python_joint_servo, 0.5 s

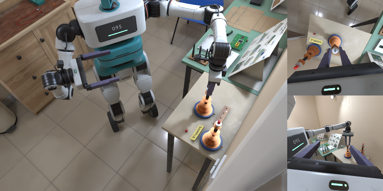R joints 29 23 9 122 -69 88 -13, 368 -91 396, 3 100 -7, 97 -5 -24, 128. L joints 94 47 -83 78 -89 100 -92, 536 320 202, -1 0 -100, -84 55 1, 34. Torso joints 390. Base. Camera 1034 -142 1074, -56 14 -82, 36 93 -8
right.servo_j([0.513, 0.406, 0.160, 2.138, -1.203, 1.531, -0.229])
right.gripper.move(0.128)
left.servo_j([1.632, 0.823, -1.453, 1.365, -1.561, 1.747, -1.608])
left.gripper.move(0.034)
torso.move(0.390)
base.move(0.000, 0.000, 0.000)

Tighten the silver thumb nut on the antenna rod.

left.servo_j([1.620, 0.825, -1.433, 1.363, -1.566, 1.752, -0.529])
